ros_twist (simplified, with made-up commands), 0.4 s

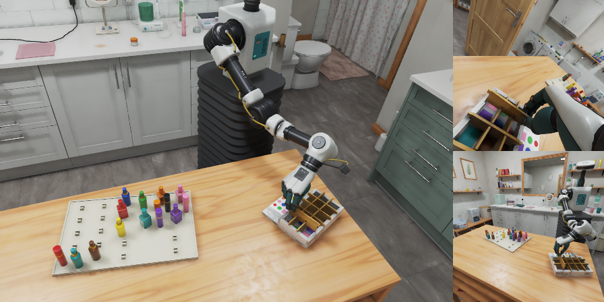R 606 -331 81, 6 -14 -99, 6 -99 14, 0, tips 15 39 125, 23 54 125, 7 53 126, -10 43 56, -22 42 51. Base. Camera 981 -1010 923, -56 52 -64, 65 76 6

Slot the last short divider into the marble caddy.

twist: {linear: {x: 0.002, y: 0.000, z: -0.022}, angular: {x: 0.00, y: 0.11, z: 0.01}}
gripper: {position: 0.000}
thumb: {thumb_x: 0.000, thumb_y: 0.000, thumb_z: 0.000}
index: {index_x: 0.000, index_y: 0.000, index_z: 0.000}
middle: {middle_x: 0.000, middle_y: 0.000, middle_z: 0.000}
ring: {ring_x: 0.000, ring_y: 0.000, ring_z: 0.000}
little: {little_x: 0.000, little_y: 0.000, little_z: 0.000}
cmd_vel: {linear: {x: 0.000, y: 0.000}, angular: {z: 0.000}}
